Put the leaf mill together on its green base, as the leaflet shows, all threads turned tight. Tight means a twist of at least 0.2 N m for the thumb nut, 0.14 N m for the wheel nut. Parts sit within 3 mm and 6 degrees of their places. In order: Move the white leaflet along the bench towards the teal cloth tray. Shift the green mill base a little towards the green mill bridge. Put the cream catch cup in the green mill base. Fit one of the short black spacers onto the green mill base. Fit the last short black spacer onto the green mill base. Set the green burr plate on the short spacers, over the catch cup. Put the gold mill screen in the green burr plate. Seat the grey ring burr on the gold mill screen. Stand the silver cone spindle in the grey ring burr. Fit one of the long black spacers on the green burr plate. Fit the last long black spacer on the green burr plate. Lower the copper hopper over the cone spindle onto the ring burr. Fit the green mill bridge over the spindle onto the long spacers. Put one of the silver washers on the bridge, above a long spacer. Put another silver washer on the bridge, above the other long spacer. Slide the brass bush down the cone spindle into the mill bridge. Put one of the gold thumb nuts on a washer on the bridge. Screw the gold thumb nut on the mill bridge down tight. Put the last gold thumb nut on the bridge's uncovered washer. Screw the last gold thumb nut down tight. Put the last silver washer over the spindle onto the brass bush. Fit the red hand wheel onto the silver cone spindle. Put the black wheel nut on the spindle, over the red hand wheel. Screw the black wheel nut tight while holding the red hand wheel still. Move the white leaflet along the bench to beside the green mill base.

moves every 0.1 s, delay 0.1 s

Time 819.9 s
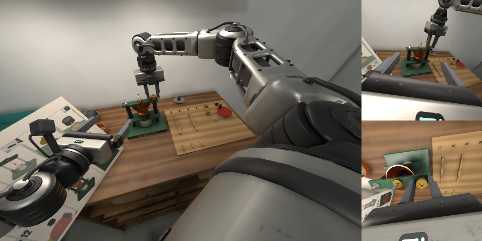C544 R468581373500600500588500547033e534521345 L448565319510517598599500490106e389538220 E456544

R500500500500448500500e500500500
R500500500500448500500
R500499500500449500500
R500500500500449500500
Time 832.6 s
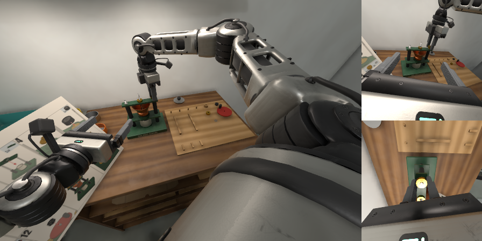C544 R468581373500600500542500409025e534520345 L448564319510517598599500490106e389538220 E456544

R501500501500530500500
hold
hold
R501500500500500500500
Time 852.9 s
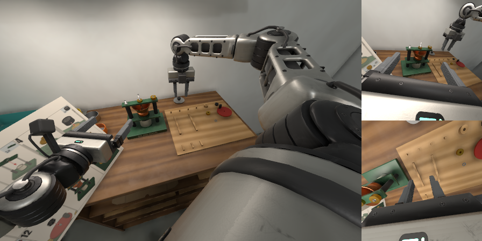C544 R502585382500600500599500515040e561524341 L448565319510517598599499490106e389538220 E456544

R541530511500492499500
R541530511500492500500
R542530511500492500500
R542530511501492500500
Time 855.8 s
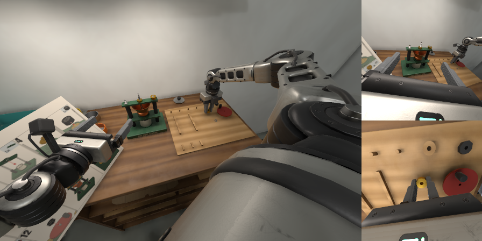C544 R539616392500600500591500542024e574533336 L448564319510517598599500490106e389538220 E456544

R473476492500486500500e497491503
R469477492500484500500
R467477492500483500500
R468478491500483500500
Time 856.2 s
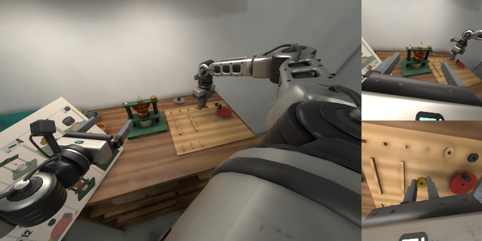C544 R527607388500600500579500561024e573531336 L448565319510517598599500490106e389538220 E456544

R467477491500483500500
R468477491499483500500
R467478491499482500500
R467478491500483500500
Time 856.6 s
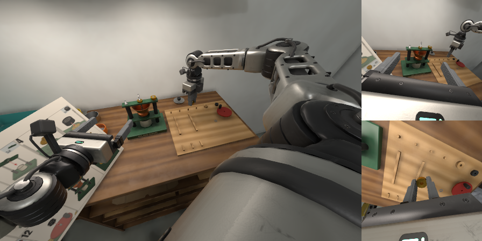C544 R513596385500600500560500580024e568528339 L448565319510517598599500490106e389538220 E456544

R467477491500483500500
R468478491500483500500e480489506
R468478492500483500500
R468477492500483500500
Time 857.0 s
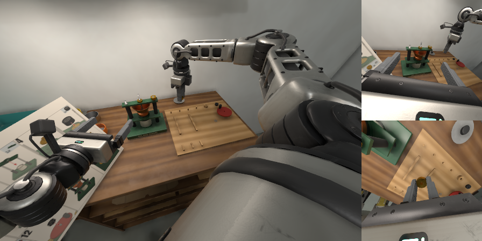C544 R498586381500600500537499593024e560525342 L448565319510517598599500490106e389538220 E456544

R468477491500483500500
R468478491500483500500
R467478491500483501500
R467479492500483501500
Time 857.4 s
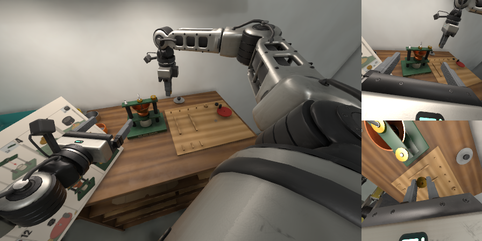C544 R484576377500600500511500599024e550520344 L448565319510517598599500490106e389538220 E456544

R468482492500483500500
R468486491500483500500
R468490491500483500500
R468493491500483500500
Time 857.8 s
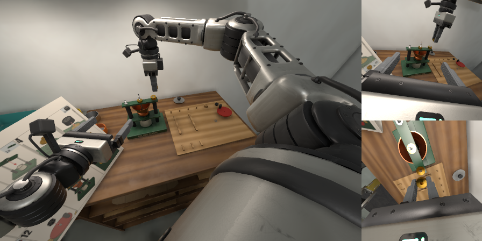C544 R470569373500600500485500599024e538517344 L448565319510517598599500490106e389538220 E456544

R468497491500483500500
R468500491500483500500
R467503492500483500500
R467505492500483501500
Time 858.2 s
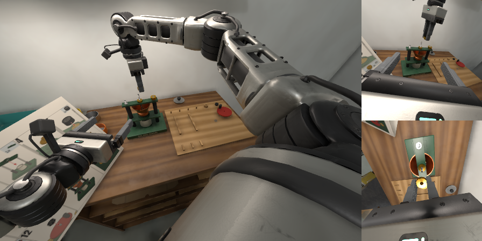C544 R455568369500600500460500591024e524517343 L448565319510517598599500490106e389538220 E456544

R468506491501483501500
R469505491501484500500
R475504493500487500500
R482502496500491500500
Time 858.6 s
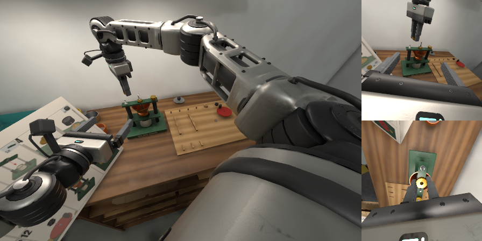C544 R441570365500600500438500579024e510518339 L448565319510517598599500490106e389538220 E456544

R491501498500495500500
hold
hold
hold
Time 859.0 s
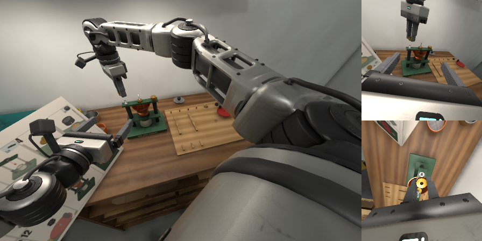C544 R438571364500600500433500574024e504519337 L448565319510517598599500490106e389538220 E456544

hold
R500508500
R500516500
R500517501
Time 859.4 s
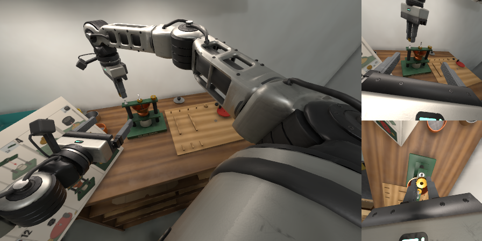C544 R438573364500600500433500574024e505520337 L448565319510517598599500490106e389538220 E456544

R500511501
R500507500
R500505499
hold
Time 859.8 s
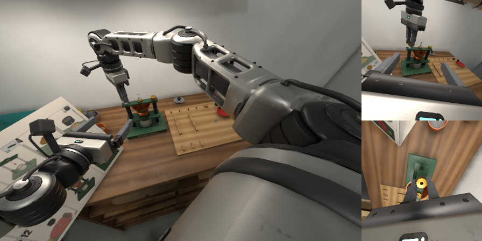C544 R438578364500600500433500574024e505523337 L448565319510517598599500490106e389538220 E456544

hold
hold
R500502500
R500504500
R500505500
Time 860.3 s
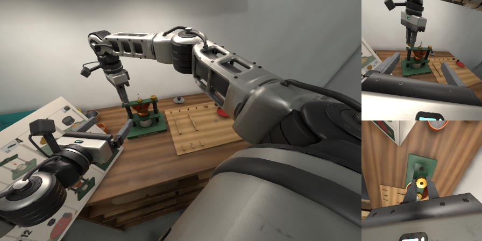C544 R438579364500600500433500574024e505523337 L448565319510517598599500490106e389538220 E456544

R500505500
hold
R500501500500503501500
R500501500500521500500e501495499
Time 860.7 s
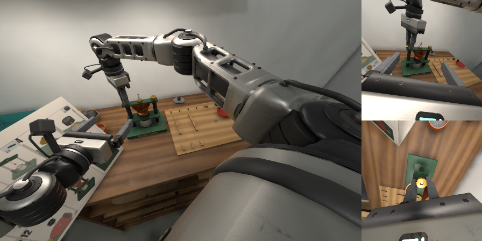C544 R438580364500600500433500574024e505524337 L448565319510517598599500490106e389538220 E456544

R500501500500541500500
R500501500500550500500
R500501500500551500500
R500501500500551500500
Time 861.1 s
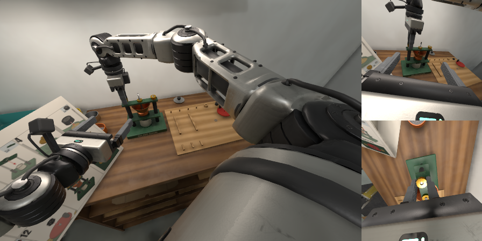C544 R438580364500600500488500599024e505522337 L448564319510517598599500490106e389538220 E456544

R500501500500551500500
R500501501500551500500
R500501501500551500500
R500501501500551500500
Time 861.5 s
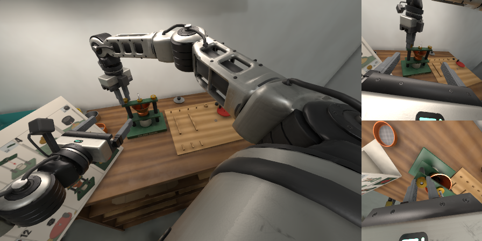C544 R438580364500600500553500585024e505521337 L448564319510517598599500490106e389538220 E456544

R500501501500551500500
R500501501500551500500
R500501501500551500500
R500501501500551500500
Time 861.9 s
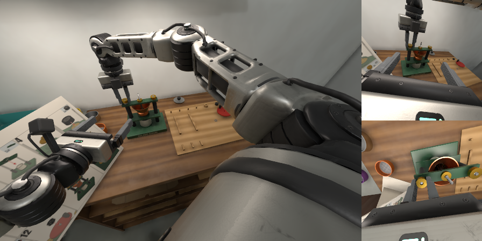C544 R438580364500600500597500523024e505521337 L448564319510517598599500490106e389538220 E456544

R500501501500552500500
R500501501500552500500
R500501501500551500500
R500501501500551500500
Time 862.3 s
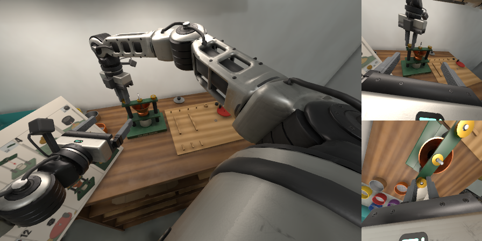C544 R438580364500600500585500448024e505520337 L448564319510517598599500490106e389538220 E456544

R500501501500551500500e498496499
R500501501500551500500
R500501501500548500500
R500501500500530500500
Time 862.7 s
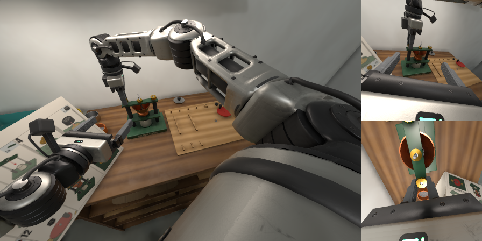C544 R438580364500600500515500401024e504519336 L448565319510517598599500490106e389538220 E456544

hold
hold
hold
R501501500500500500510
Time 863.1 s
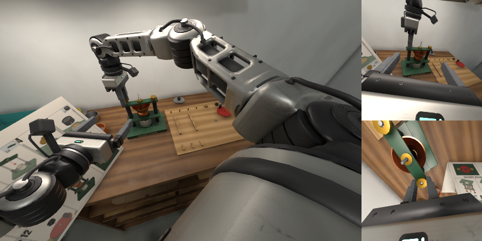C544 R438580364500600500498500400024e504519336 L448565319510517598599500490106e389538220 E456544

hold
hold
hold
R499500500500488500500
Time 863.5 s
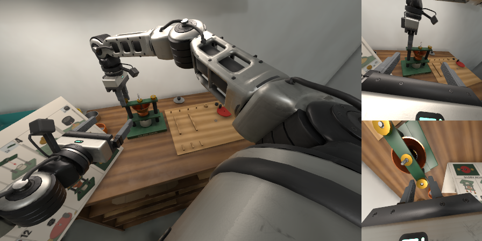C544 R438581364500600500498500400034e504519336 L448565319510517598599500490106e389538220 E456544

R499500500500467500500
R500500500500453500500
R500500500500449500500
R500500500500449500500
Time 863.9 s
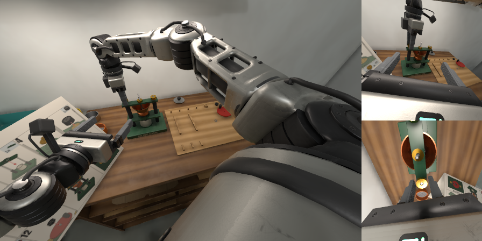C544 R438581364500600500556500417034e504520337 L448565319510517598599500490106e389538220 E456544

R500500500500449500500
R500500500500448500500
R500500500500448500500
R500500501500449500500
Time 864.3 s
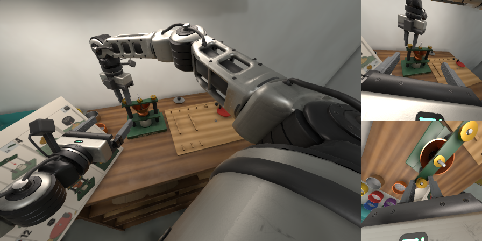C544 R438581364500600500596500472034e505521337 L448565319510517598599500490106e389538220 E456544

R500500500500449500500
R500499500500448500500
R500500500500448500500
R500500500500449500500e500499500
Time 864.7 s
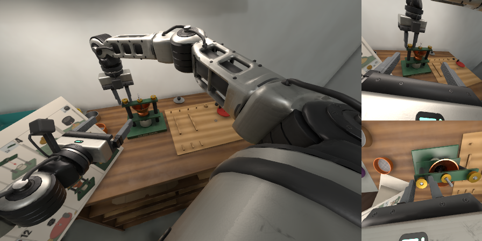C544 R438580364500600500588500548034e505522337 L448565319510517598599500490106e389538220 E456544

R500500500500449500500
R500499500500448500500
R500500500500448500500
R500500500500449500500
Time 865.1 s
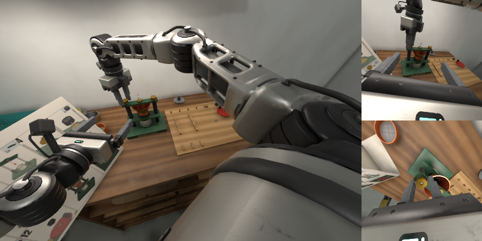C544 R438580364500600500518500598034e505522337 L448565319510517598599500490106e389538220 E456544

R500500500500449500500
R500500500500449500500
R500500500500448500500
R500500500500448500500
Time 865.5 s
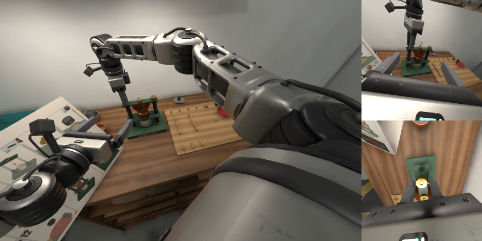C544 R438581364500600500452500588034e505523337 L448565319510517598599500490106e389538220 E456544

R500500500500449500500
R500500500500449500500
R500500500500448500500
R500500500500448500500
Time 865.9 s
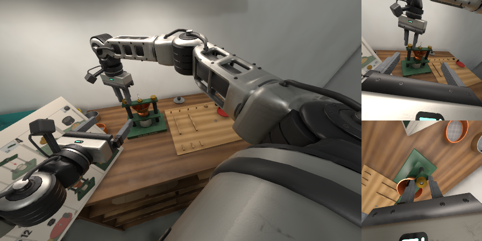C544 R438580364500600500402500518034e505524338 L448565319510517598599500490106e389538220 E456544

R500500500500449500500
R500500500500449500500
R500500500500449500500
R500500500500460500500
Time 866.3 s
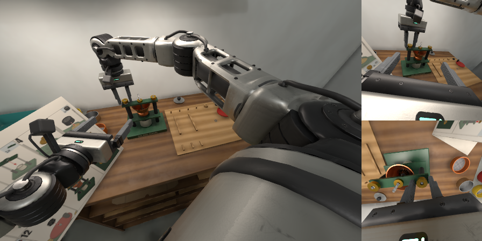C544 R438581364500600500412500452034e505525338 L448565319510517598599500490106e389538220 E456544

R500500500500481500500
hold
hold
R500500500500500500466
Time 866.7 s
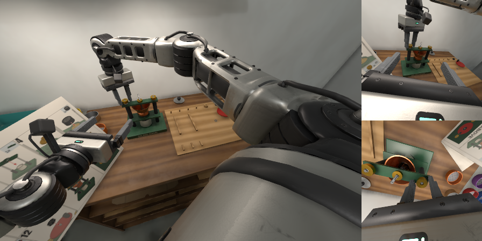C544 R438581364500600500428499431034e505525338 L448565319510517598599500490106e389538220 E456544

hold
hold
hold
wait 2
R500500500500522500500e498495500
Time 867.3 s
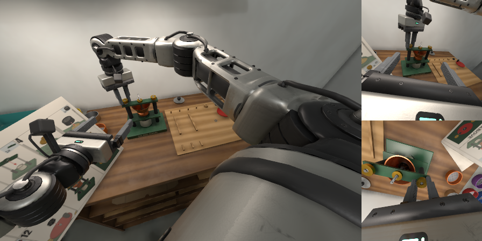C544 R438581364500600500428499431024e505525338 L448565319510517598599500490106e389538220 E456544

R500500500500544499500
R500500500500551499500
R500500501500551500500
R500500501500551500500
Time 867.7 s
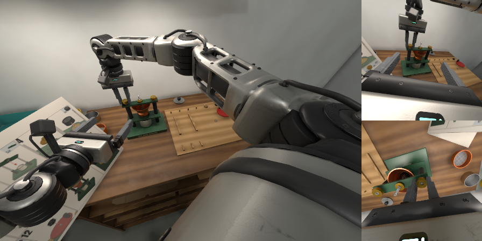C544 R438581364500600500401500485024e505524338 L448565319510517598599500490106e389538220 E456544

R500500501500552500500
R500500500500552500500
R500500500500552500500
R500500501500552500500
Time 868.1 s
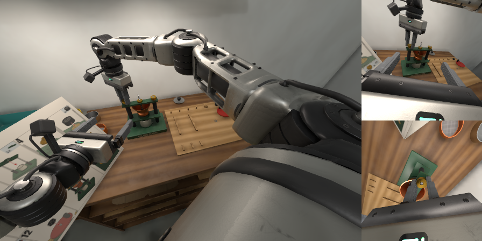C544 R438581364499600500420500559024e505524338 L448565319510517598599500490106e389538220 E456544

R500500501500551500500
R500500501500551500500
R500500500500552499500
R500500500500552500500
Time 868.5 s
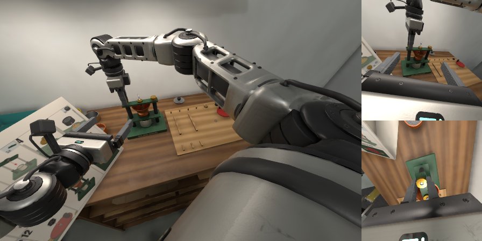C544 R438581364500600500485500599024e505523338 L448565319510517598599500490106e389538220 E456544

R500500500500551500500
R500500500500551500500e497495499
R500500500500552500500
R500500500500552500500
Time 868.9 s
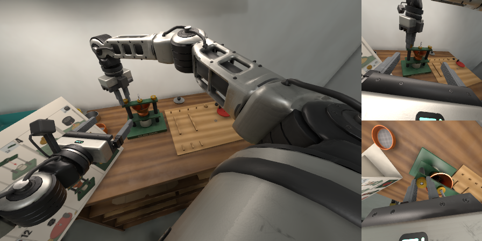C544 R438581364500600500559500581024e505522337 L448565319510517598599500490106e389538220 E456544

R500500500500551500500
R500500500500551500500
R500500500500552500500
R500500500500552500500
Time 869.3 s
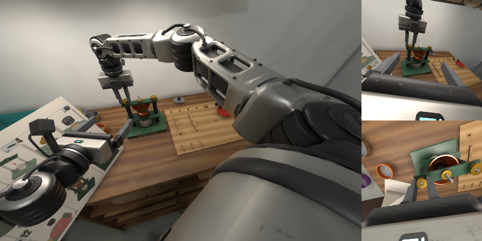C544 R438581364500600500599500515024e505521337 L448565319510517598599500490106e389538220 E456544

R500500500500552500500
R500500500500551500500
R500500500500551500500
R500500500500552500500
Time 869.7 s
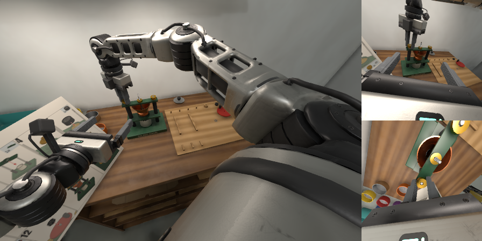C544 R438581364500600500581500441024e505520337 L448565319510517598599500490106e389538220 E456544

R500500500500552500500
R500500500500551500500e499493498
R500500500500548500500
R500500500500530500500
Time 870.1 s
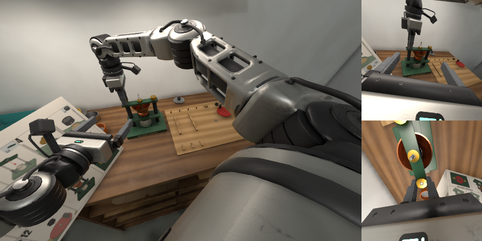C544 R438581364500600500516500401024e504519336 L448565319510517598599500490106e389538220 E456544

hold
R500500500500502500500
hold
hold
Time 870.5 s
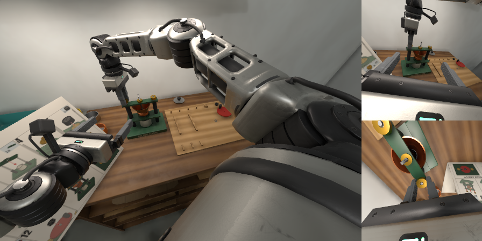C544 R438581364500600500497500400024e504518336 L448565319510517598599500490106e389538220 E456544

R500500500500499500510
hold
hold
hold
R500500500500497500500
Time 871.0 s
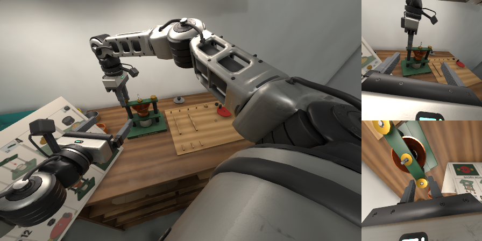C544 R438581364500600500498500400034e504518336 L448565319510517598599500490106e389538220 E456544

R500500500500479500500
R500500500500459500500
R500501500500450500500
R500500501500448500500
